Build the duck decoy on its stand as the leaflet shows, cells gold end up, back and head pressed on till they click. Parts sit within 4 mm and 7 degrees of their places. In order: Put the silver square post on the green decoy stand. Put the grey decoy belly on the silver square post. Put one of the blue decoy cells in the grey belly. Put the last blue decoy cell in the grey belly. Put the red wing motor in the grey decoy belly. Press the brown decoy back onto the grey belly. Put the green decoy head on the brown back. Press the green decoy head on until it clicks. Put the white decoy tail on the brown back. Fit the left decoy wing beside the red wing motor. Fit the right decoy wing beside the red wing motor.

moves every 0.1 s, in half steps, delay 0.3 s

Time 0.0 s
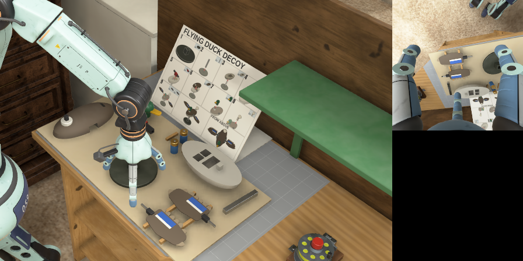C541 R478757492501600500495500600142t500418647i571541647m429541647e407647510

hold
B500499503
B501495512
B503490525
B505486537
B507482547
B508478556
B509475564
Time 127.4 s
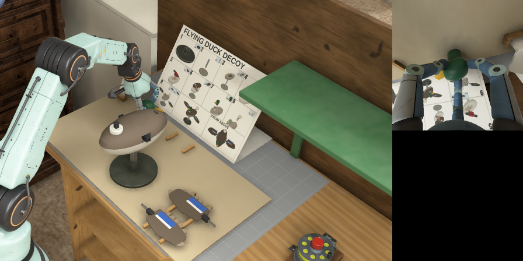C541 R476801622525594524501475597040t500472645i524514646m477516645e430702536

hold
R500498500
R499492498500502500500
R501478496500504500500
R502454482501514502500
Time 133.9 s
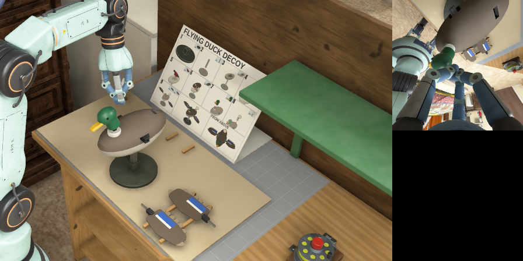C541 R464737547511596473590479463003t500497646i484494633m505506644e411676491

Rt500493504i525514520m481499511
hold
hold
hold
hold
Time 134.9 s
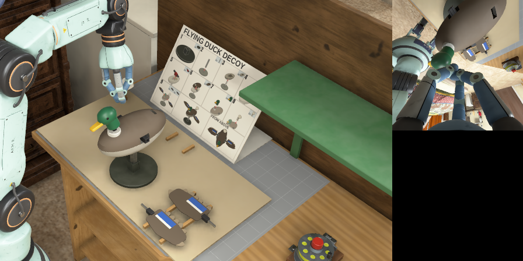C541 R464737547511596473590479463002t500493648i489496638m497508648e411676491

Rm502493498
Rt500505498i513505508
Rt500505498
hold
Rt500504498
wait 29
R500498500m502495498
R500496500t500501498i516506509m499497498
R500496500t500494499i522510510m493500499
R500494500t500488498i527513509m488503499
R497494499503498501500i525513509m489503500
R494496496506496504500t500494499m492500499
R489498493510496505500i506503501
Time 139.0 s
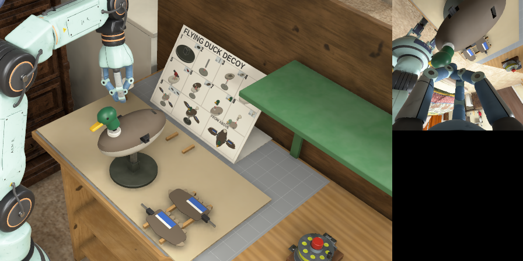C541 R464736547511596473590479463005t500486647i503502643m491510647e411676491

R487500492513494506500
R486500490515494507500
R486500490515494507500
R485502488515494507500
R485504488513494508500
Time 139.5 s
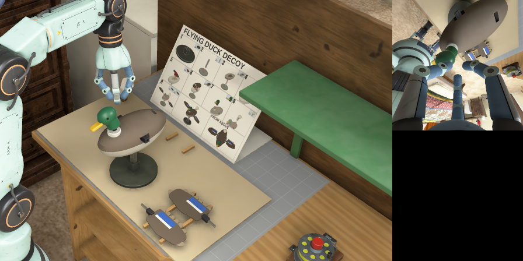C541 R461735546508598483593487465023t500480646i517510647m483510646e407675485

R486506490513492508500
R487508492513492508500
R489506493513496506500
R492502495508498504500
R495502498503498501500
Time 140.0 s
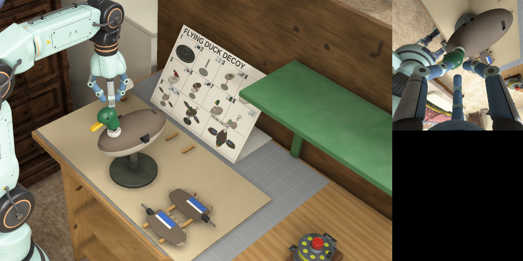C541 R457737544502600497596498471024t500480646i517510647m483510646e401674479

hold
hold
hold
R501506497
R501512497
R501516497502500499500
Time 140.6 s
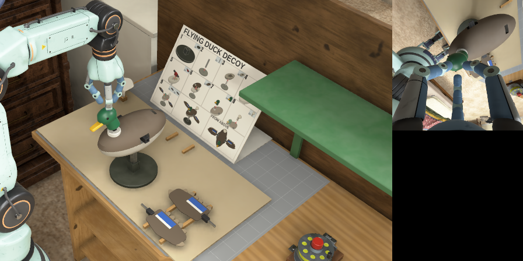C541 R456737543500600500596500472024t500480646i517510647m483510646e399674477

R499518498
R499514498
R499508498
R503504497
R505502496
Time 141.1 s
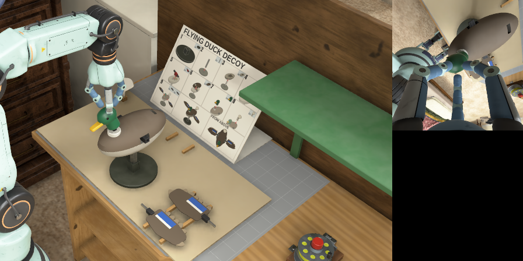C541 R456741543501600501596500472024t500480646i517510647m483510646e398674477

R507502495
R508502493
R507502491
R507502491
R507502491
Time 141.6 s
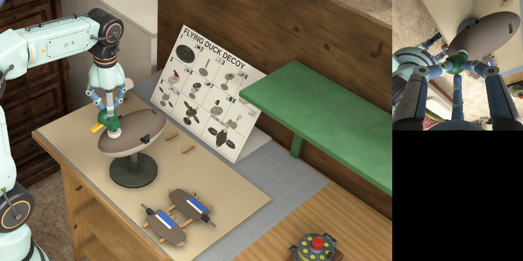C541 R457742542500600501596500472024t500480646i517510647m483510646e398674477

R507502491
R507504491
R505506492
R502506493
R502506495
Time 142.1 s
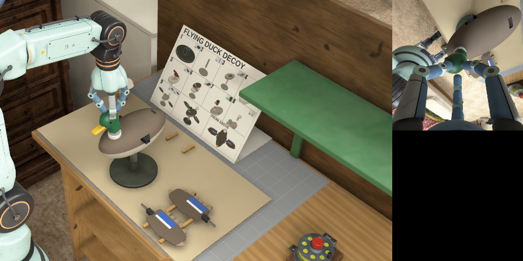C541 R458742539500600501596500472024t500480646i517510647m483510646e397674477

R503506497t500500501
R502506499
hold
hold
R499504503
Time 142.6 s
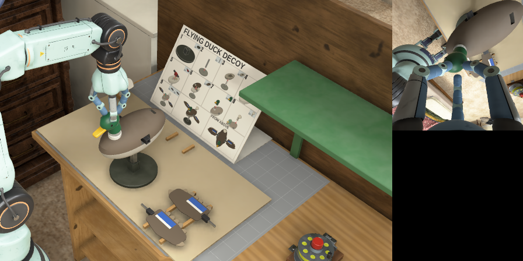C541 R459742537500600501596500472024t500480647i517510647m483510646e396674477

R496502506
R494502506
R495500508
R499498509
R503496509
